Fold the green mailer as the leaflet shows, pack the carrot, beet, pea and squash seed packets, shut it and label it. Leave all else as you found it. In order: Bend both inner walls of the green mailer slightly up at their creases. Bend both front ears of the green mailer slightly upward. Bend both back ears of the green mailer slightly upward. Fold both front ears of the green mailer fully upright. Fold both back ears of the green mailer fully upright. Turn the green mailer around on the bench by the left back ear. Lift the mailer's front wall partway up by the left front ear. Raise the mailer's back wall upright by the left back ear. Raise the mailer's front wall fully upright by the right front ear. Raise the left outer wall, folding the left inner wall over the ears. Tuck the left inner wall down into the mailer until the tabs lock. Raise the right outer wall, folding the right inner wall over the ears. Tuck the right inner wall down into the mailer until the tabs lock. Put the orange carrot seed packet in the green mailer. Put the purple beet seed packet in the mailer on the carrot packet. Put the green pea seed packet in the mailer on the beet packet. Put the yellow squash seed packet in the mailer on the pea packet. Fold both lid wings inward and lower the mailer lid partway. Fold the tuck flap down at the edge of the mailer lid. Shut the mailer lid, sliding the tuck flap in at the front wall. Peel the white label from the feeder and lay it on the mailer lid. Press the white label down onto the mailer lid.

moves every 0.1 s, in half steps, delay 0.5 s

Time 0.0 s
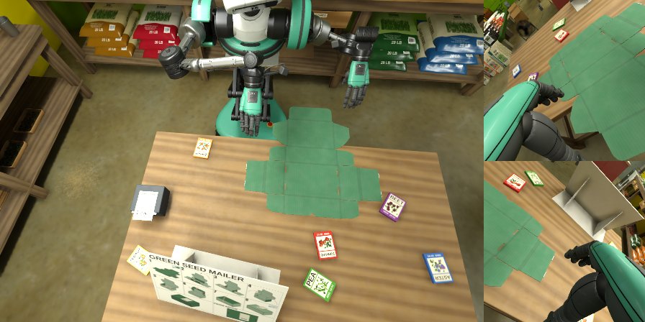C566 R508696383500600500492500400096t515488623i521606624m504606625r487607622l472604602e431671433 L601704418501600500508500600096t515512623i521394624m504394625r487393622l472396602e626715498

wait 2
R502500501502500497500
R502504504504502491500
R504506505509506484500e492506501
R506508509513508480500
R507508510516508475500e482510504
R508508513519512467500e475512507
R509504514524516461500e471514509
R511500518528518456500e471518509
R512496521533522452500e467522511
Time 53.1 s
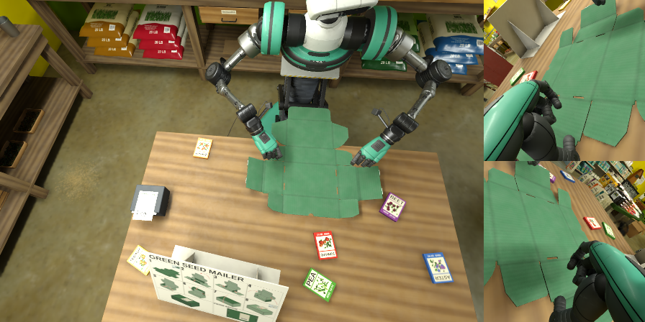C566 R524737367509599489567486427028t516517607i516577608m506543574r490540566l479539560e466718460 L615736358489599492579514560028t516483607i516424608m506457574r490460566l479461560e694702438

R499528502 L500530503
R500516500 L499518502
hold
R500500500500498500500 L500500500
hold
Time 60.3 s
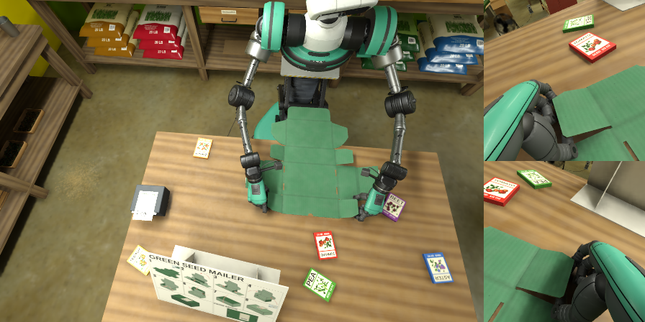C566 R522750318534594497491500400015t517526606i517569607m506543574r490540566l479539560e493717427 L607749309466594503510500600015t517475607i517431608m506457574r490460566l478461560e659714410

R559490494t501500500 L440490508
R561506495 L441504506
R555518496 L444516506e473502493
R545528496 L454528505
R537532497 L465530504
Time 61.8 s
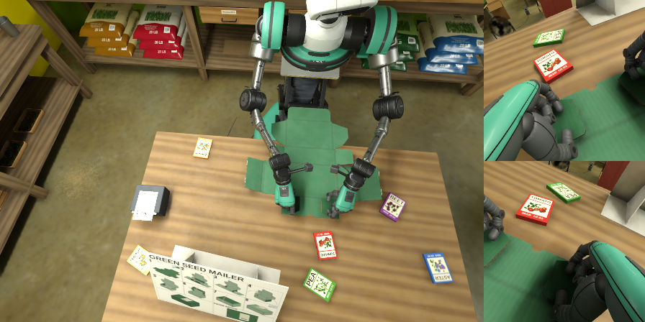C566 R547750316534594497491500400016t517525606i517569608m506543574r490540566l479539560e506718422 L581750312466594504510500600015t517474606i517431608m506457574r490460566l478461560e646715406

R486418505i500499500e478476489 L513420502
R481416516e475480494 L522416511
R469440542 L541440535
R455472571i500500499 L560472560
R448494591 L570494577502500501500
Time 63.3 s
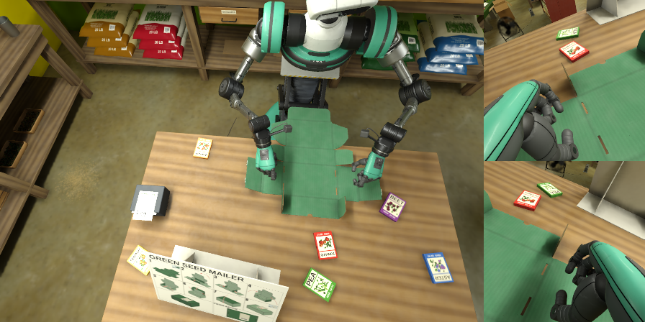C566 R527735352534594496491499400016t517525606i517569608m506543574r490540566l479539560e477725451 L608734344466594502509501600016t517475606i517431608m506457574r490460566l478461560e684712431

hold
hold
hold
R502524504 L499524502
R504548508500502500500 L495548504500502500500
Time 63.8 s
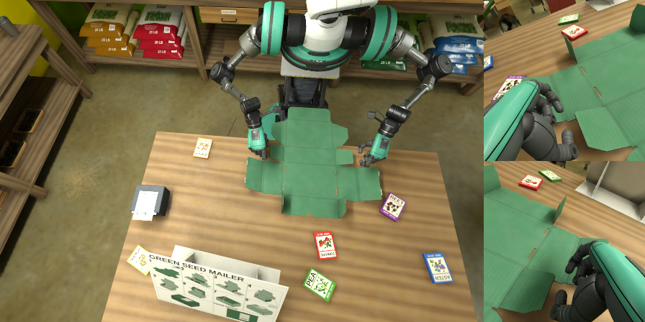C566 R520739372534594496491499400016t517525606i517569608m506543574r490540566l479539560e469724470 L619738363466594503509501600016t517475606i517431608m506457574r490460566l478461560e698700446

R510558510 L489556504
R515548506 L483548502500502500500
R526530502 L473530503
R531510498 L468508503
R525488496499502502500 L473488503
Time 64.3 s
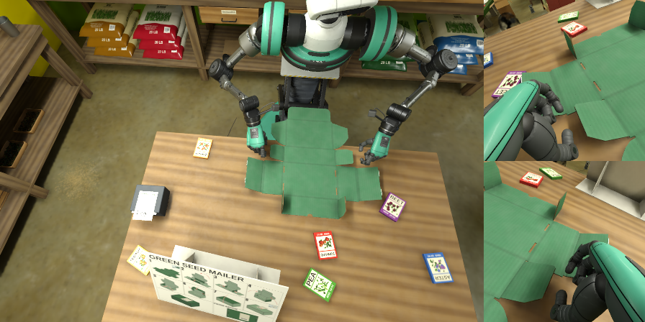C566 R520741374534594497491500400016t517525606i517569608m506543574r490540566l479539560e468724472 L619741364466594503510500600016t517475606i517431608m506457574r490460566l478461560e699698448

R517476498 L482478504
R518466499500500500500 L480466503e496498485
R527462497 L473460503e491504478
R538462496i500499500 L463460503
R546468495 L454468505t500499500
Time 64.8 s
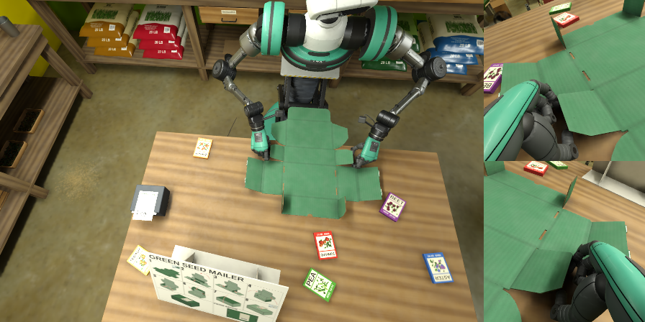C566 R525752375534594496490500401016t517525606i517569608m506543574r490540566l479539560e472728475 L614751365466594504511500599016t517475606i517431608m506457574r490460566l478461560e694708447

R554478495 L445478507
R559490494 L440490508
R559506494 L440504508i500501500
R554518495 L445516507t501500500
R544526495 L455526507
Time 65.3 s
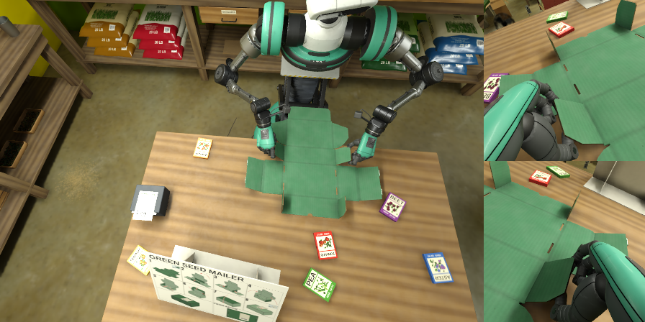C566 R532743374534594496489500401016t517525606i517569608m506543574r490540566l479539560e474729468 L607743366466594504511500599016t517475606i517431608m506457574r490460566l478461560e692710443

R535532496 L464532505
R524532498i500501500 L475532504
R516530499 L485528504
R510522500 L492522504i500499500
R504516501e497500500 L496516502
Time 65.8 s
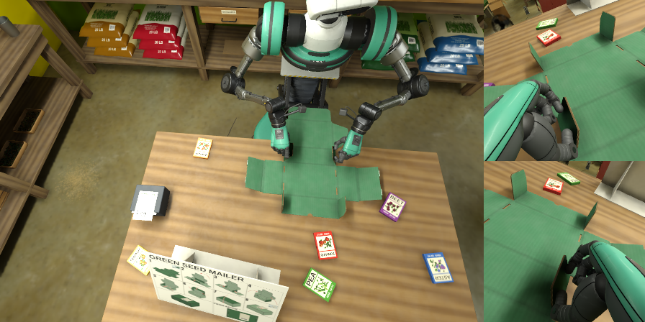C566 R546742373534594496489500401016t517525606i517568608m506543574r490540566l479539560e483733459 L593742367466594504511500599015t517474606i517431608m506457574r490460566l478461560e681720435

Re496498499 L498508499
R500502500
hold
R500496500 L500496500
R497474500 L503480500t499500500
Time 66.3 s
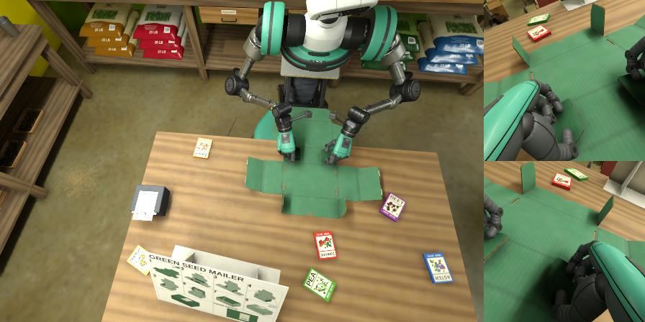C566 R553750372534594496489500401016t517525606i517569608m506543574r490540566l479539560e486736460 L587749368466594504511500599015t517474606i517432608m506457574r490460566l478461560e676725436

R493446500 L506460499
R487424500 L508442499
R480416503500498503500t499498500i499501500 L508434499500504500500t500502500i500499500
R454428508498488506500 L506438502497516498500
R424448511497476510500t500499500i500501500 L502450504493530492500
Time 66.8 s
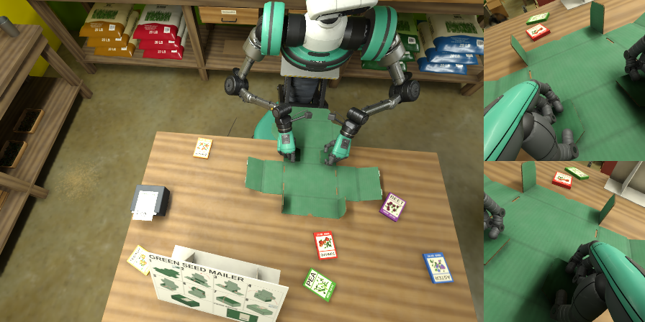C566 R552751372534594496489500401016t517525606i517569608m506543574r490540566l479539560e486736460 L586750368466594504511500599016t517475606i517431608m506457574r490460566l478461560e676725436

R408462514498470513500 L498464506491540488500
R404470516498468513500 L494478508491546488500
R404472516498468513500 L494488508490548490500
R404472516498470513500 L494490508490548490500
R404472516498470513500 L494490508490548490500
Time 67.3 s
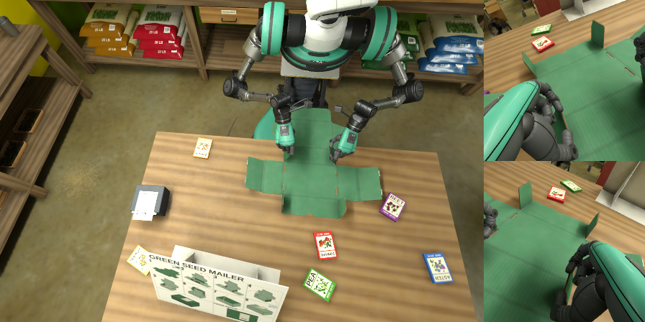C566 R547733373532595497493499400018t517524606i517570608m506543574r490540566l479539560e483732454 L588736368467594505516501599017t517476606i517430608m506457574r490460566l478461560e677721431

R404472516495468514500 L494492508490548490500
R404472516495468514500 L494494508490548490500
R404474516496468515500 L493494510491548488500
R405474514498468513500 L493492510491548488500
R408474514498470513500 L493492510490548490500
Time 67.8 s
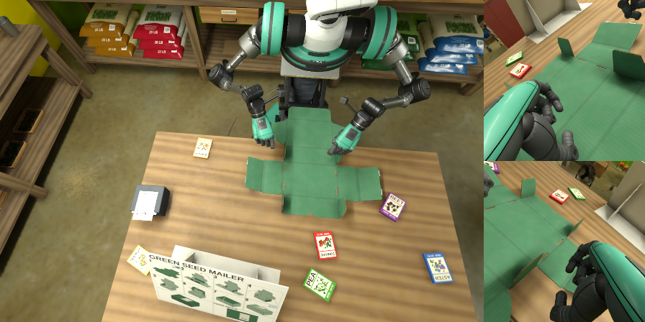C566 R521725377521598501521497402018t517524606i517570608m506543574r490540566l479539560e467721463 L588730370479598507554505584018t517477606i517430608m506457574r490460566l478461560e679715427

R416476515498472513500 L494494511490548490500
R430480513499476512500 L494494511490544490500
R460488507500486507500 L495496506495528494500
R486494502 L499498502
L502500501500502500500
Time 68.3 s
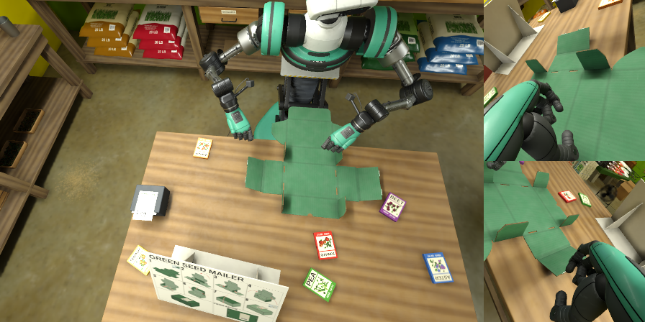C566 R493717381507600501550497414018t517524606i517570608m506543574r490540566l479539560e458710471 L586728373493600505587504549018t517477606i517430608m506457574r490460566l478461560e677712421

R502500501
hold
B500500499
R500500500 B501500491
B503499475
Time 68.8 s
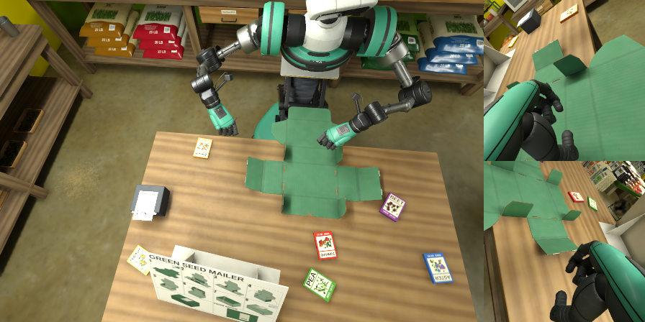C566 R480714383500600500562500422018t517524606i517570608m506543574r490540566l479539560e456707472 L585728374500600500597500524018t517477606i517430608m506457574r490460566l478461560e675711419

B506498458
B508497444
L497500498 B509497435
B509497432
B508497434
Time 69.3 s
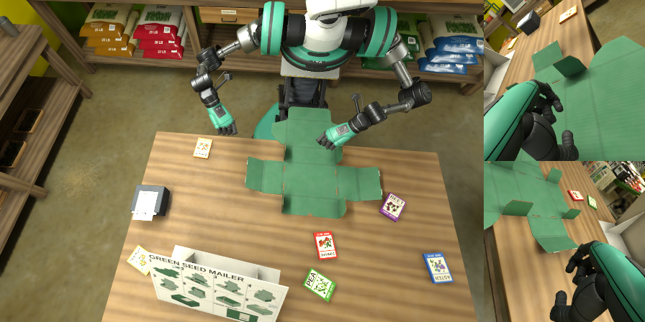C566 R479714385500600500560500420018t517524606i517570608m506543574r490540566l479539560e456707473 L584728374500600500597500522018t517477606i517430608m506457574r490460566l478461560e674711418

B507497441
B506498453
B504499469
B502499486
hold
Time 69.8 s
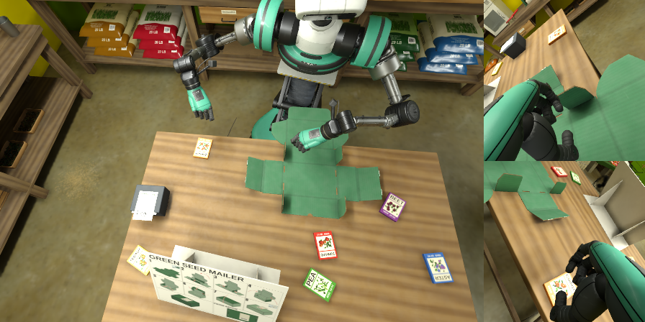C566 R454714407500600500540500408018t517524606i517570608m506543574r490540566l479539560e453707500 L553728371500600500600500498018t517477606i517430608m506457574r490460566l478461560e651711392

hold
hold
hold
L503516500500498500500
L507534500
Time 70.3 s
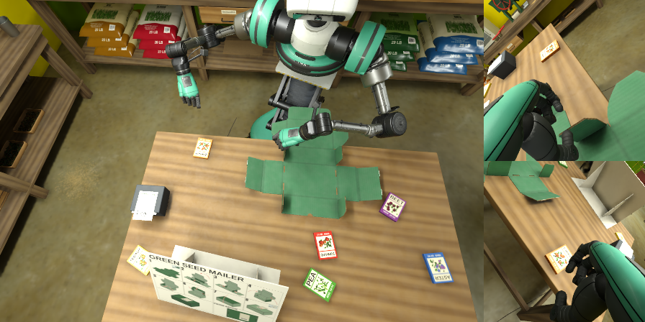C566 R445714419500600500530500405018t517524606i517570608m506543574r490540566l479539560e454707511 L540728373500600500599500488018t517477606i517430608m506457574r490460566l478461560e640711383

L506538502500498500500
L504530501t500497500i500503500
L502526501t501492500i501508500
L500526500t500494500i500502500r500500499
L500526500t501491497i501508496m500500498r500500498l501499498
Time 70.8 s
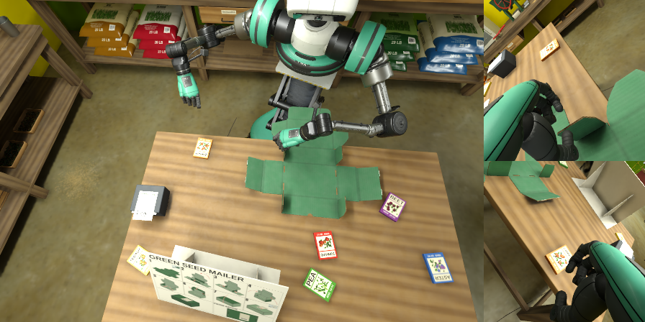C566 R445714419500600500530500405018t517524606i517570608m506543574r490540566l479539560e454707510 L541731373500600500599500489018t517477606i517430608m506457574r490460566l478461560e641712385

L500522500t501500500i500503500m500499500r499500500l501500500
Lt500501501i500504501m500500501
L502506501t500501501i500502502r500500501l500500501
Lt500497500i501504500m500500503
Lt500496500i501505500
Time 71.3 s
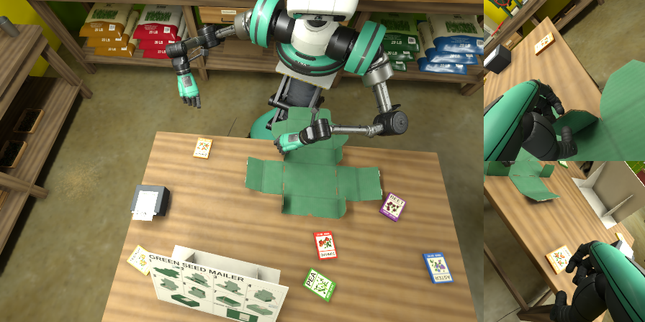C566 R445714419500600500530500405018t517524606i517570608m506543574r490540566l479539560e454707510 L541738373500600500599500490009t517470606i518435608m506457574r490460566l478461560e643714387

Lt500496500i501505500
Lt500497500i500505500
Lt500497500i500505500
Li499500500
Lt500497500
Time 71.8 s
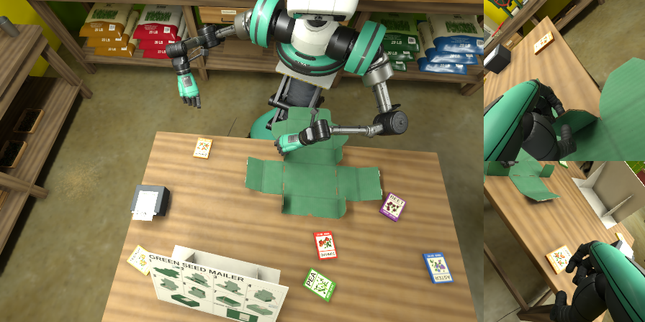C566 R445714419500600500530500405018t517524606i517570608m506543574r490540566l479539560e454707510 L541739373499600500599501490004t518468606i519441608m506457572r490460566l479461560e643714387

Lt500497500i500499499
L502504501t500496500
L502502501t500496500
Lt500496500
L502502501t501494496i502508496m500500501r500500499l500500499
Lt502486489i503516490m500500498r500500497l500500497
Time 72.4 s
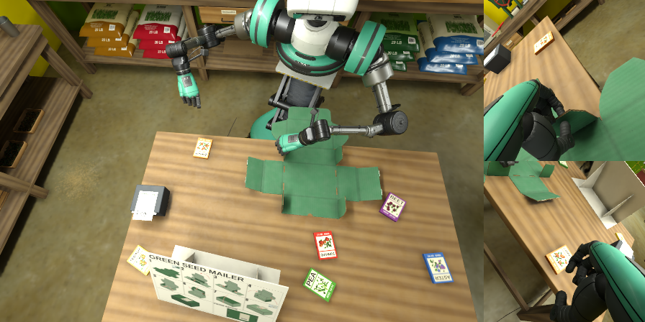C566 R445714419500600500530500405018t517524606i517570608m506543574r490540566l479539560e454707510 L541739373499600500599501490000t518463606i518444608m506457571r490460566l479461560e643714387

Lt504480483i505521484m500500497l501500497
Lm500500497r500500497
Lt503478483i504521484m500500497r500500497l501499497
Lm500500497r500500497
L500498500m500500497r500500497
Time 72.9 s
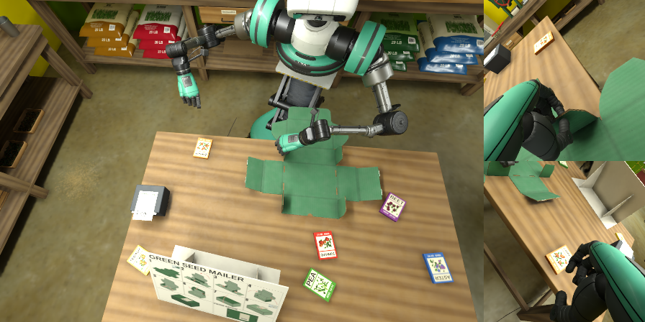C566 R445714419500600500530500405018t517524606i517570608m506543574r490540566l479539560e454707510 L541739373500600500599500490000t518458606i519444608m506457572r490460566l479461559e643714387

L500494497500496500500m500500497r500500497l500500498
L496494492500480500500
L495496484500464500500t504478483m500499498r500499497l500500498
L492498474500456500500
L489498464500454500500
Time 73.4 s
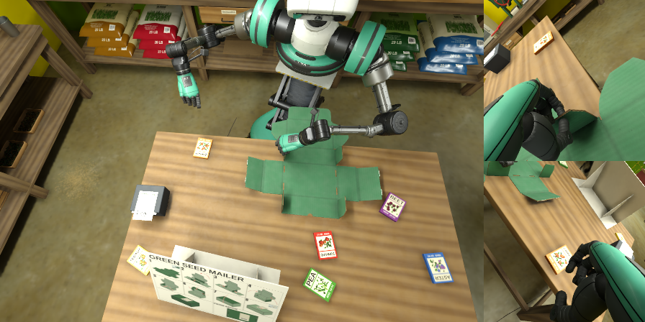C566 R445714419500600500530500405018t517524606i517570608m506543574r490540566l479539560e454707510 L541739373500600500599500490000t518459606i519445608m506457568r490460561l479460555e643714387

L490498453500450500500m500499499r499499499l500499499
L493500445498444499500
L498500442498442499500
L504498441500442500500r500498499l500499499
L510498443500442500500
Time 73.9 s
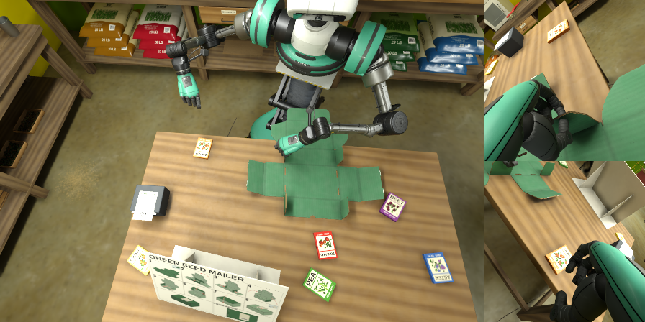C566 R445714419500600500530500405018t517524606i517570608m506543574r490540566l479539560e454707510 L540738369500600500599500516000t517459606i519445608m506456564r491459557l479460552e642715387

L514498444498442499500
L518498446498442499500
L519498454498448499500
L513500472498470499500
L504500491498490499500
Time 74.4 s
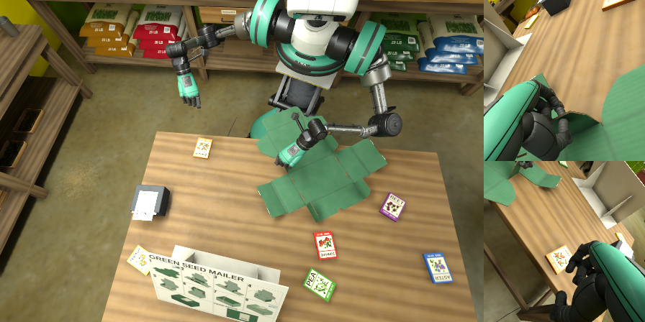C566 R445714419500600500530500405018t517524606i517570608m506543574r490540566l479539560e454707510 L540738354500600501578500562000t517459606i519445608m506455563r490458556l478458551e637717386

hold
hold
L513500482500476500500
L525500466500454500500
L529500461500444500500
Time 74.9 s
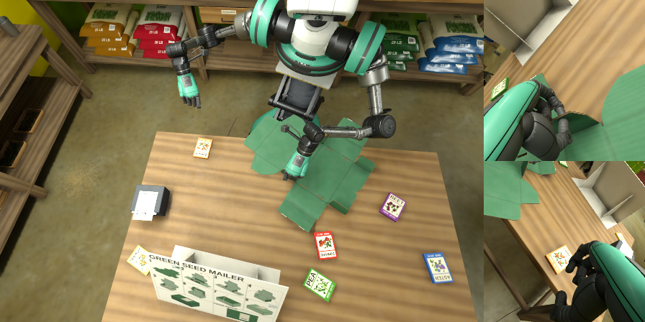C566 R445714419500600500530500405018t517524606i517570608m506543574r490540566l479539560e454707510 L543738343500600500548500588000t517459606i519445608m506455563r490457556l478458551e633718386

L529498464500444500500e478498493
L525498469500446500500
L523498472500448497500
L518500476500450497500
L515500476498450499500
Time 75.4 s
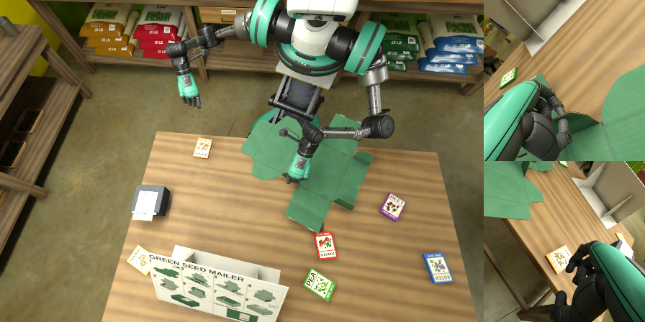C566 R445714419500600500530500405018t517524606i517570608m506543574r490540566l479539560e454707510 L547738339500600500528500596000t517459606i519445608m506455563r490457556l478458551e630719386

L511500478500452500500
L507498478500454500500
L504498478498456499500
L501500478498458499500e470470480
L500500480500460500500e491430456
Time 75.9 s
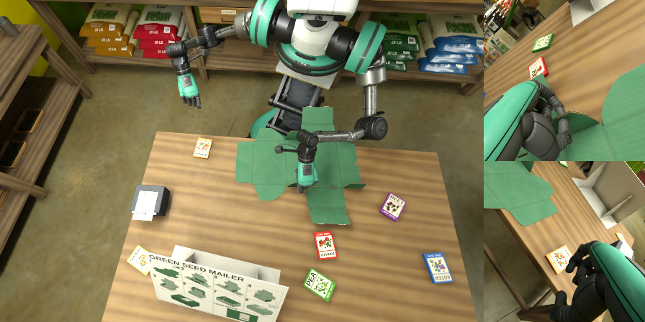C566 R445714419500600500530500405018t517524606i517570608m506543574r490540566l479539560e454707510 L553738331500600500480500598000t517458606i519445608m506455563r490457556l478458551e622719384

L504498478500460500500e498412449
L505498479501460498500e487418460
L501498481500460500500e476430472
L499496484500460500500e469440482
L500498487500460500500e464450488
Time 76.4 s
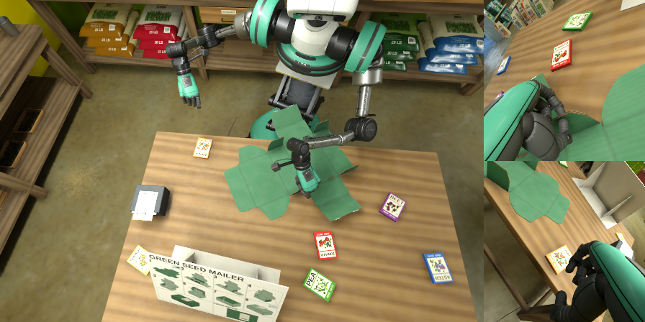C566 R445714419500600500530500405018t517524606i517570608m506543574r490540566l479539560e454707510 L554738325500600500443500582000t517458606i519445608m506455563r490457556l478458551e614711379

L500498487500460500500e460456493
L498498489499460502500e460462497
L499496492499464502500e463470500
L496496495500470500500
L497500498500478500500e472486504
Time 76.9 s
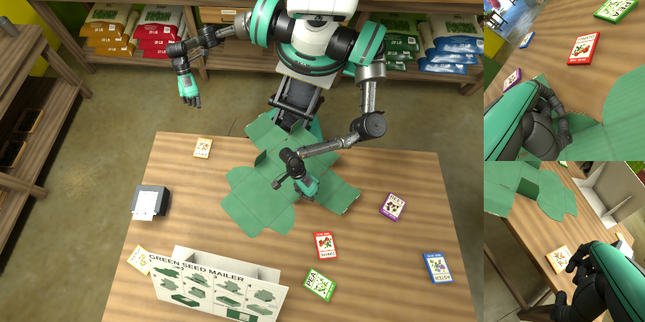C566 R445714419500600500530500405018t517524606i517570608m506543574r490540566l479539560e454707510 L555739320500600500419501559000t517458606i519445608m506455563r490457556l478458551e610696373

L498500499500486500500
L501498498500492500500
hold
hold
L499500502
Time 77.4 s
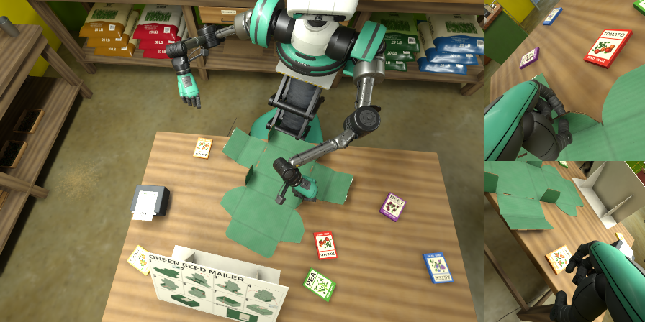C566 R445714419500600500530500405018t517524606i517570608m506543574r490540566l479539560e454707510 L554738318500600500404500529000t517458606i519445608m506455563r490457556l478458551e600688372

L499504502t505483488i504517488
Lt502494497i501506497
Lt500501500i500499500
hold
Lt500502500i500498500
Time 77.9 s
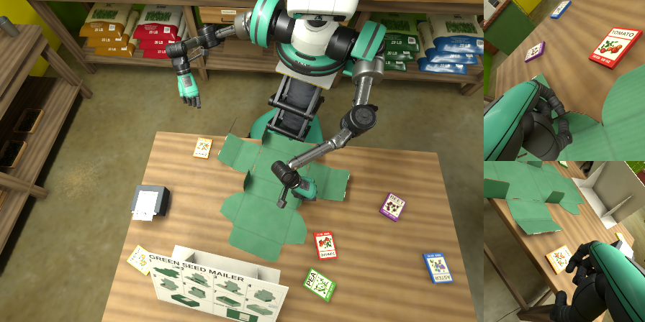C566 R445714419500600500530500405018t517524606i517570608m506543574r490540566l479539560e454707510 L554738318500600500402500522000t517458606i519445608m506455563r490457556l478458551e597686373

Lt500503500i500497500
Lt500507500i499494500m500500502r500501501l500501501
Lt500512501i498490500m500501505r500501502
Lt500513501i498489500m500502507r500502506l500501504
Lt500511501m500501508r500501504l501503505
Lt500506500l501502506
Lt500502499m500500504r500502503l500500503
